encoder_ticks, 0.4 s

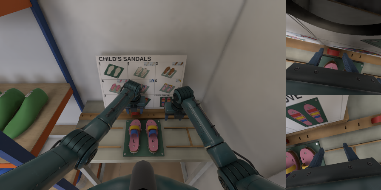R joints 30 7 -23 80 14 -94 21, 537 -157 65, 20 0 -98, 1 -100 0, 62. L joints 46 -8 -30 48 10 -82 28, 592 45 51, 20 1 -98, 1 -100 0, 62. Torso joints 492. Base. Head 0 43. Camera 112 0 625, 73 0 -68, 0 -100 0
2389,2133,1786,2958,2207,975,2284,62,2567,1960,1705,2594,2166,1120,2370,62,492,0,0,2048,2049,2538

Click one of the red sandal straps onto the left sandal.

2376,2189,1825,2942,2244,1010,2228,62,2569,1956,1705,2585,2165,1128,2371,62,492,0,0,2048,2048,2538
